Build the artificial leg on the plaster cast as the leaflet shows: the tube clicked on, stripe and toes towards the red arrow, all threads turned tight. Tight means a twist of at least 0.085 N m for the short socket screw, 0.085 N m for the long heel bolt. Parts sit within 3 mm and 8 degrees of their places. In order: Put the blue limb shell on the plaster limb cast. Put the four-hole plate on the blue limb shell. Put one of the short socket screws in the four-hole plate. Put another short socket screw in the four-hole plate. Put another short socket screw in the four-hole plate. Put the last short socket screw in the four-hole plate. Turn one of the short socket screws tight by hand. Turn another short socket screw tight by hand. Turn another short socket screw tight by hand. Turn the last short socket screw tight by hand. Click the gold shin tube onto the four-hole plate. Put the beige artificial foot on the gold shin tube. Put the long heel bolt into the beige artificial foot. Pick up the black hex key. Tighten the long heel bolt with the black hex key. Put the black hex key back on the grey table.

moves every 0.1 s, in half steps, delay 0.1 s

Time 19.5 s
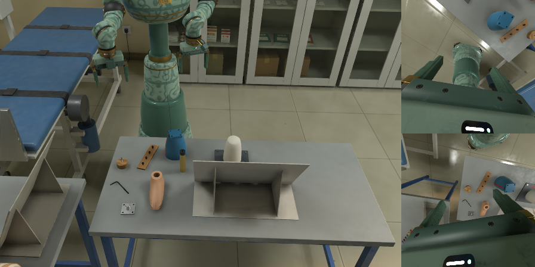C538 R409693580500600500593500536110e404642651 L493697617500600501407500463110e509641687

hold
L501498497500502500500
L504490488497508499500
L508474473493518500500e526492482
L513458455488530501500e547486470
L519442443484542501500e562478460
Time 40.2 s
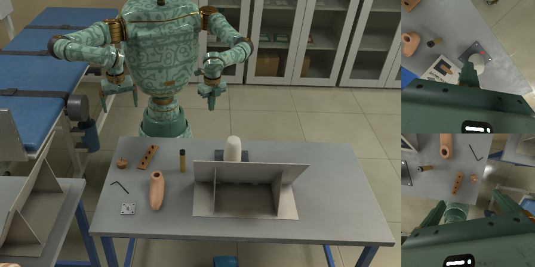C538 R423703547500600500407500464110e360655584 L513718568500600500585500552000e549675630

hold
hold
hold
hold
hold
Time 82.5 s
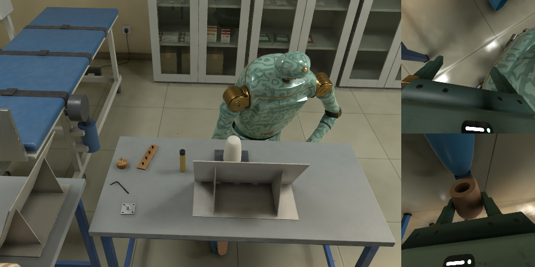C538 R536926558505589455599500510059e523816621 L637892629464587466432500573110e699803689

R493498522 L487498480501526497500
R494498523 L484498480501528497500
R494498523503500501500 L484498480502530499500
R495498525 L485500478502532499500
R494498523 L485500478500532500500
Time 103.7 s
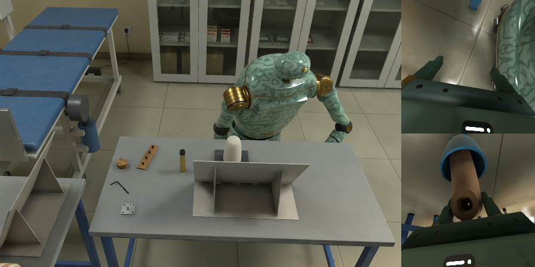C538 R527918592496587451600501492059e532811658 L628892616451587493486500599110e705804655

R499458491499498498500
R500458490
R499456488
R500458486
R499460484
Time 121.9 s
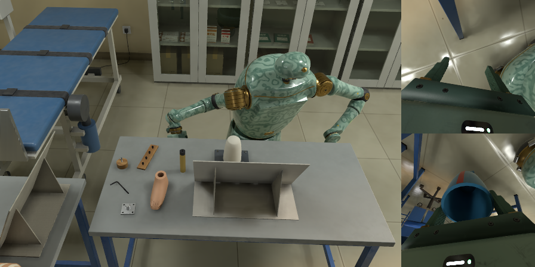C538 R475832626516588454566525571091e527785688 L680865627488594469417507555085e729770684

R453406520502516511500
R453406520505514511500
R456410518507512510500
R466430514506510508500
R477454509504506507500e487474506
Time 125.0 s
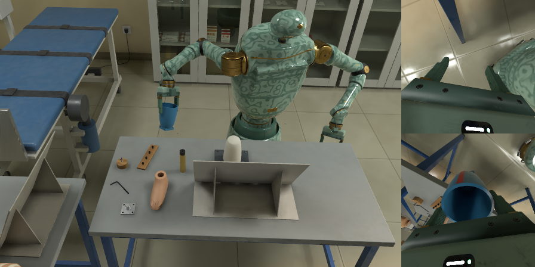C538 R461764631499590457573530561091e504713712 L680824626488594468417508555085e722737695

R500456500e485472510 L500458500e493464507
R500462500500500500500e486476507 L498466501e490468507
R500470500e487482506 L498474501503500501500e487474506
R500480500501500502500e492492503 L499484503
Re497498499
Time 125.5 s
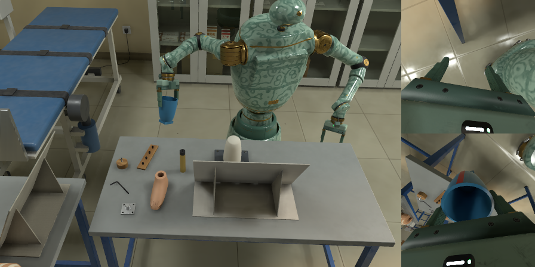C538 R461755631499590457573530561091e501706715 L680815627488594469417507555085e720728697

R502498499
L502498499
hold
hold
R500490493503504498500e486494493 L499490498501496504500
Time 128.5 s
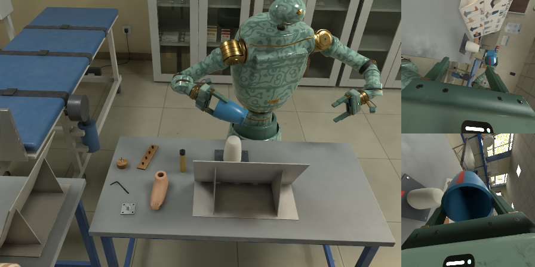C538 R530719568583523449516403483091e476736660 L654735587413532462469405492085e723723679

R599492486479478469500e560566450 L453446459494508531500
R603492488481474472500 L453446462495508528500
R605494491483472478500 L457450469495506525500
R606496493486470483500 L461456475496504522500
R606496496489470491500e542522423 L473468485497502517500
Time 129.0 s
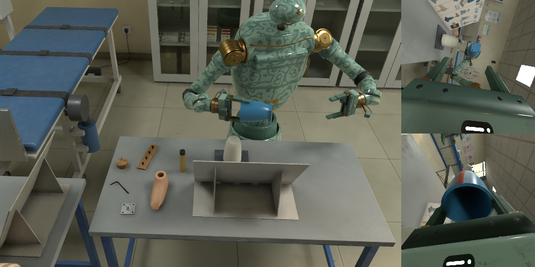C538 R557717564595494468493400499091e490751646 L642721577405507468493400498085e714732663

R604496497492470496500e540514420 L483480492497502509500
R605496498496470501500e538506416 L493490497
R607496500498470504500e539500415 L497496499499500503500
R605498501499472506500
R605498501500474507500
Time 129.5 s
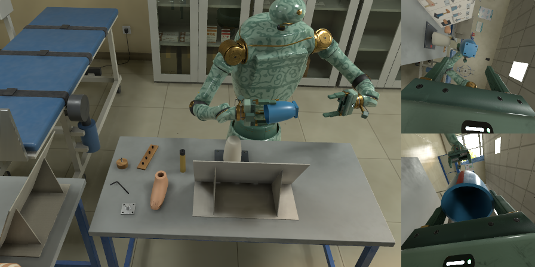C538 R584717564600492496493400501091e499754625 L638718575405500469500400500085e711735659

R598500501501476509500 L501498502
R586502502501480509500
R564502502502486506500
R543500502502492503500
R521496503501496502500
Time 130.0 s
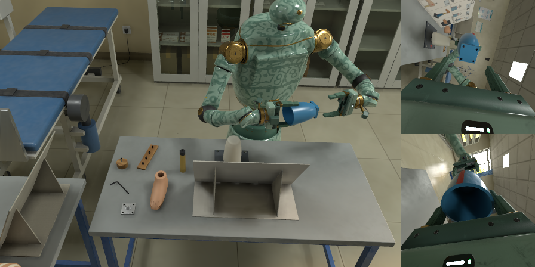C538 R604718564599500514500400498091e510751607 L639718575405500469500400500085e711735659

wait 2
R501498502
hold
R501498502
hold
R499498503501500497500
hold
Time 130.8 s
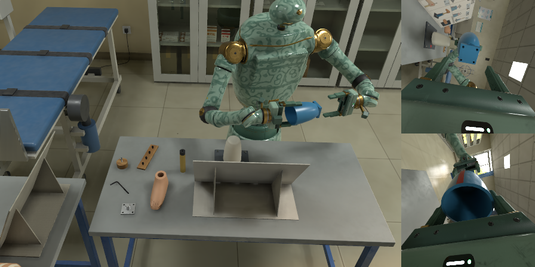C538 R606718564599501515501400498091e511750605 L638718575405500469500400500085e711735659

hold
hold
L492498498
L484498494
L472498487503500501500
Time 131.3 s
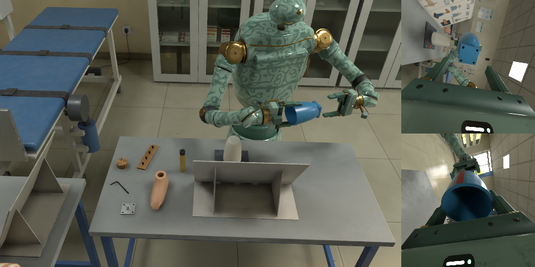C538 R606718564599500515500400498091e512750606 L637717575405500469500400500085e711735659

L464498483504500499500
L460498484
L461498485
L463498489500498500500
L467498491
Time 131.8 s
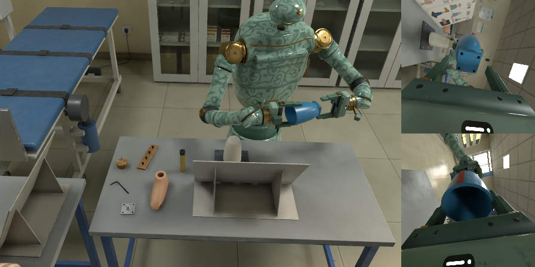C538 R606718564599500515500400498091e512750606 L628717571405501469500400498085e707736653

L477500494
L486500497
L494498499
L498498501
hold
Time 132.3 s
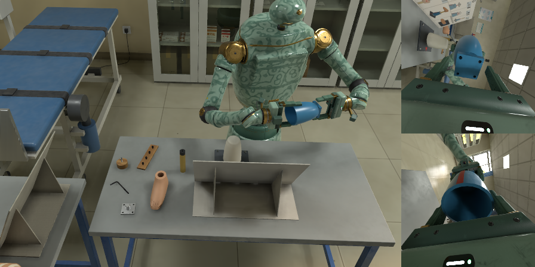C538 R606718564599500515500400498091e512750606 L624717569405501469500400497085e704736650

L498500501500500500460
L500498500500500500460
L500498500500500500460
L501498502500500500460
L499498503500500500490
L499498503500500500490
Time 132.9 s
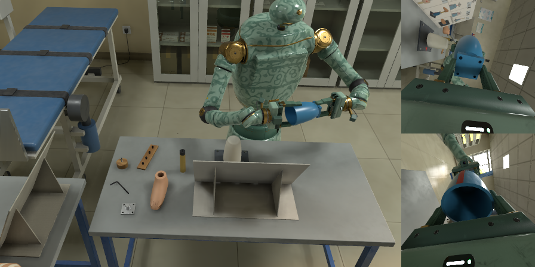C538 R606718564599500515500400498091e512750606 L624717569405501469500400497054e704736650

L498498501500500500490
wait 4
R501498502498500501519
hold
R501498502500500500500
L501498502
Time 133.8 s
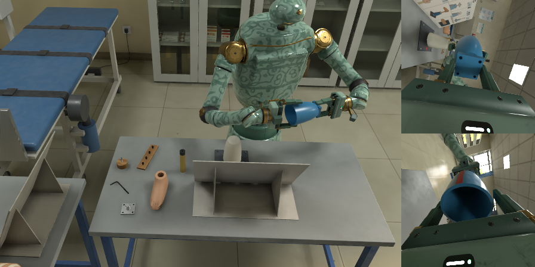C538 R606718564599500515501400498110e512750605 L624718569405501469500400497054e704736650

hold
hold
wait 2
R494500499
R486500497
R474498494e491500504
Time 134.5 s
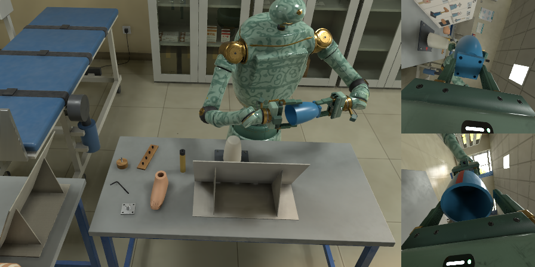C538 R606718564599500515500400498110e511750605 L624718569405501469500400497054e705736650

R459498489
R449498486496500501500
R445500487491498504500
R446500491476496511500 L498498501500502500500
R448502499460492520500 L497498502501504494500
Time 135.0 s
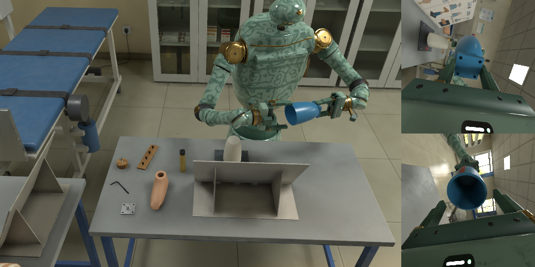C538 R594718560599503515502400503110e506748606 L624718569405501469500400497054e705736650

R450502505447490529500 L492496503502506489500
R451502507442490535500 L489496505504508481500
R454504507441488538500e463452481 L488498503504510473500
R455506509444486538500e467452484 L488498503505512468500
R456506506449486539500e467450484 L489498505505512465500
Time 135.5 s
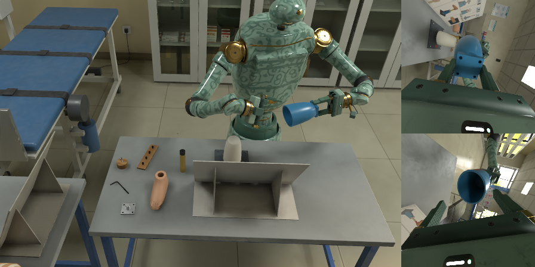C538 R581719561592537515526417550110e495737602 L622717570405518476483402495054e707729645

R456506506456486542500e466444482 L491498504504510463500
R457508508463486545500e469440483 L493498504504508463500
R455510509471486546500e473438482 L495498503504508463500
R455510509478486546500 L495500503505506461500
R452512508485488546500 L495500503505504461500
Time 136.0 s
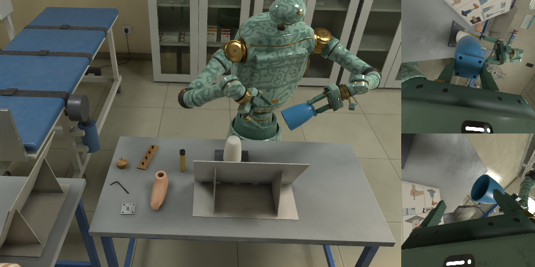C538 R570722563568573506542454578110e487723598 L619718571414550486451413493054e708713635

R450512508491492547500 L496498505503502462500
R448512509494498548500 L498498504503500462500
R448512509497502546500 L498498504505500461500
R445516508500506546500 L498496504506502459500
R442518508502512545500 L496496505505504461500
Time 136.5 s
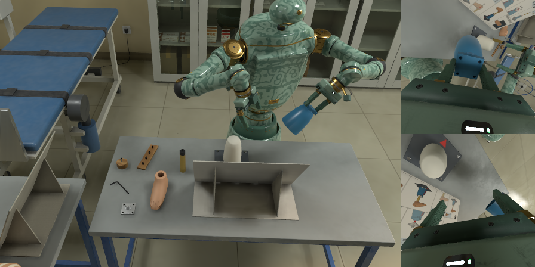C538 R557725564533595503553480583110e483708595 L619718571438578490423437490054e704696626

R441518509500518543500 L496494505504506459500
R446516510500518536500 L495492506504508459500
R460512508501514526500 L495490506504510459500
R476508504500510514500 L495490506503512462500
R489504502 L493490504503516462500
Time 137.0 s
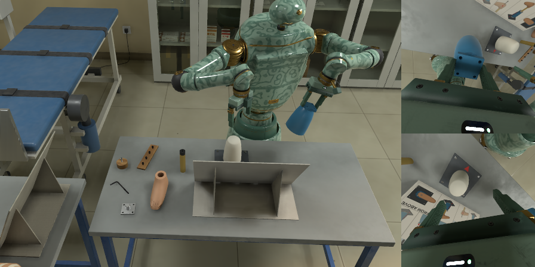C538 R544730566502600500567498575110e481699594 L617717572470595497405470495054e692678618

L492488503501520463500
L489488502499520467500
R501498502 L489490502498516475500
L494492502499512484500
L497494502500506493500
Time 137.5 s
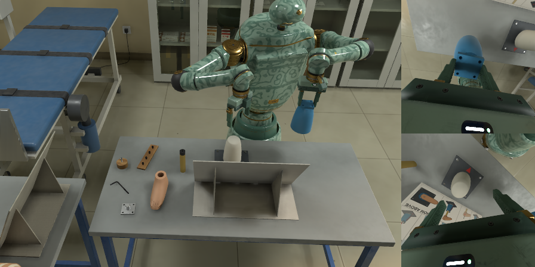C538 R543730566501600500568499574110e480698595 L615715573498600500401498510054e677667614

L498496501501502497500
hold
hold
hold
B500499500
B499494501
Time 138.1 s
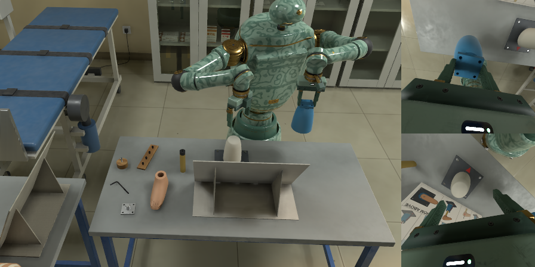C538 R543730566501600500568499574110e480698595 L615714573500600500401500512054e674665614

B498488502
L497498502 B497481503
B496474504
B495468505
B494462506
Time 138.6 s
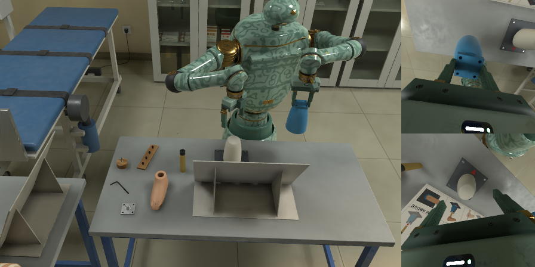C538 R535730564501600500567499574110e473698593 L607714572500600500401500511054e668665613

B493457507
B492453508
B492450508
B492447508
B491445508
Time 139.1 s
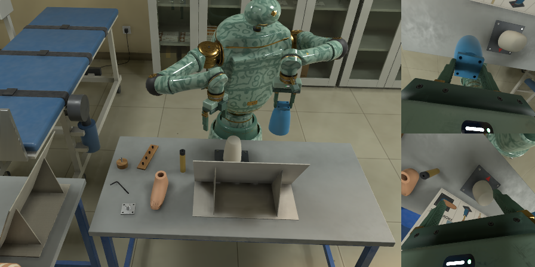C538 R515730559501600500565499576110e453698586 L587714569500600500400500508054e647665612

B491445509
B491445509
B491445509
B492447508
B492450507
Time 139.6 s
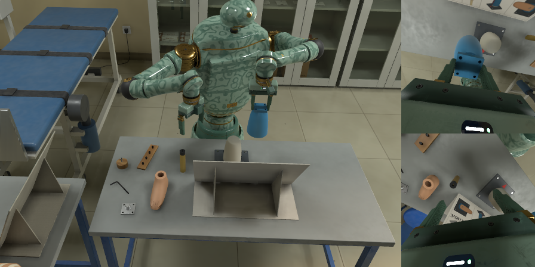C538 R490730552501600500562499578110e428698578 L562714564500600500400500505054e621665609

B492454507
B493458507
B494463506
B495469505
B496475504
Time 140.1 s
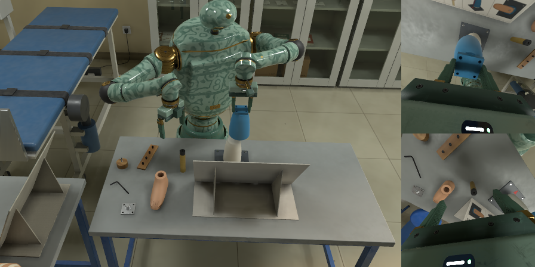C538 R471730546501600500561499580110e408698570 L542714560500600500400500503054e599665606

B497481503
B498488502
hold
hold
hold
